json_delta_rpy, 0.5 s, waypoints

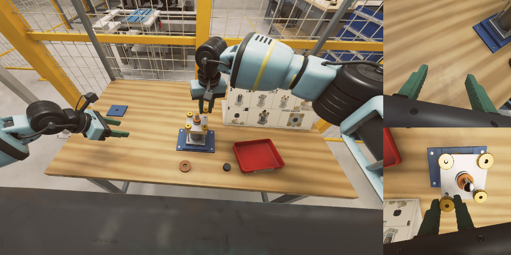R 528 -27 172, 0 0 -100, -18 98 0, 24. L 455 295 125, 45 -45 -77, -71 -71 0, 64. Base. Camera 134 4 557, 62 3 -78, 6 -100 0

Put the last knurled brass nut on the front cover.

{"right": {"position": {"x": 0.1, "y": -0.4, "z": -25.6}, "rotation": {"roll": 0.0, "pitch": 0.1, "yaw": 10.3}, "grip": 0.00}, "left": {"position": {"x": 0.3, "y": -0.1, "z": -0.1}}}
